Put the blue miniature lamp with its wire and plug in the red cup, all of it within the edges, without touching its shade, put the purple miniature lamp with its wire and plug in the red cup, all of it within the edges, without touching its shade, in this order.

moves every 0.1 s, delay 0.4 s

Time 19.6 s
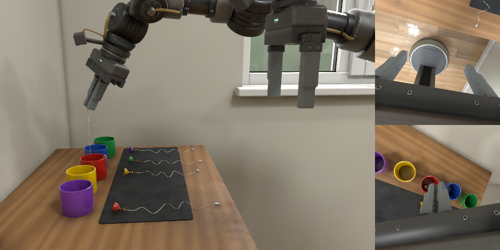C513 R440533445453588501439467572006e536476445 L537520373500600500491500600110e567437318

hold
R500488500500500504500
R499476501500500508500
R499461501500500512500
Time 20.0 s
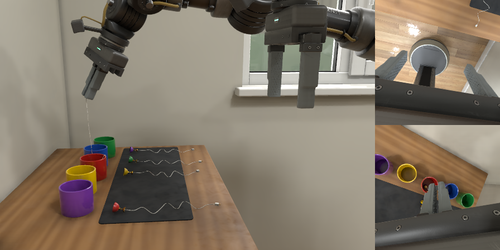C513 R440528444453588501439467572006e536475441 L537520373500600500491500600110e567437318

R499455501499500514500
R499456500499499513500
R499466499500499510500
R499482499500500506500
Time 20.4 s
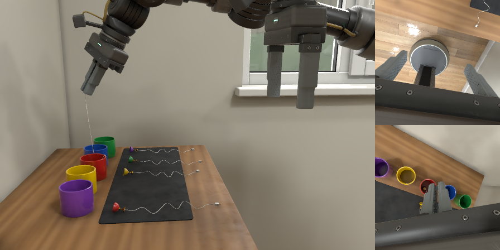C513 R439525444450587502440464572006e537471447 L537520373500600500491500600110e567437318

hold
hold
hold
hold
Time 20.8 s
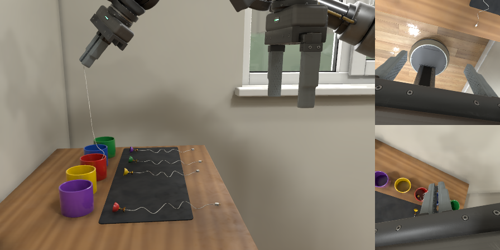C513 R439507445434575501448453572006e543461462 L538520373500600500491500600110e567437318

hold
hold
hold
hold
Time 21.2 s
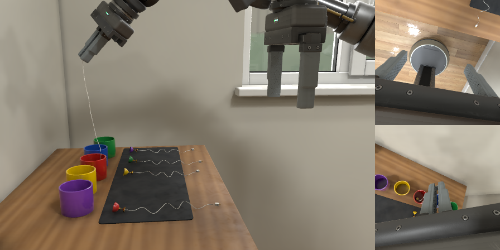C513 R438506445433574501449453572006e543460463 L537520373500600500491500600110e567437318

hold
hold
hold
hold
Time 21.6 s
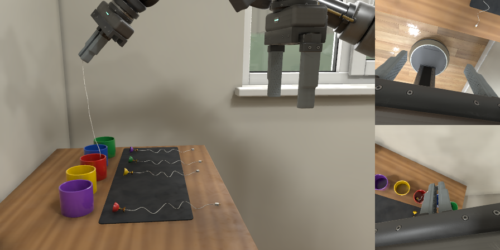C513 R438506445433574501449453572006e543460463 L537520373500600500491500600110e567437318

hold
hold
hold
R500505500
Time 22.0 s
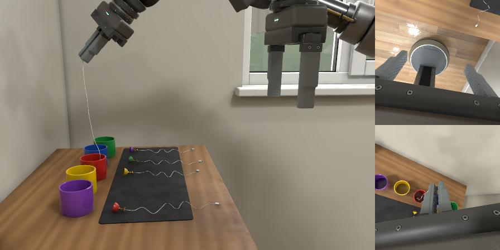C513 R438506445433574501449453572006e543460463 L537520373500600500491500600110e567437318

R499510500
R498516500
R498519500
R498521499
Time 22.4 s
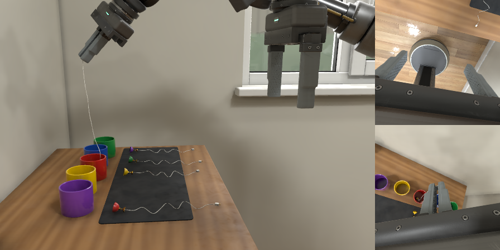C513 R438506445433574501449453572006e543460463 L537520373500600500491500600110e567437318

R498520499
R498517500
R499513500
R500507500
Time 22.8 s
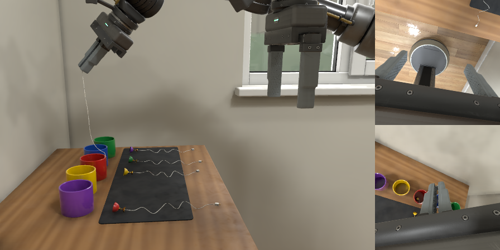C513 R438513445433574501449453572006e542463465 L537520373500600500491500600110e567437318

R500503500
hold
hold
hold
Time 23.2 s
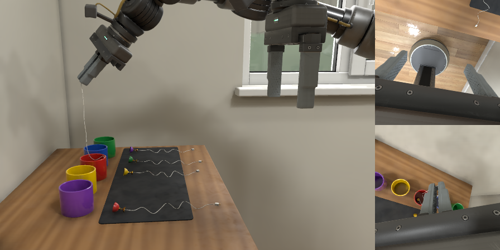C513 R437519444433574501449453572006e541467466 L537520373500600500491500600110e567437318

hold
hold
hold
hold
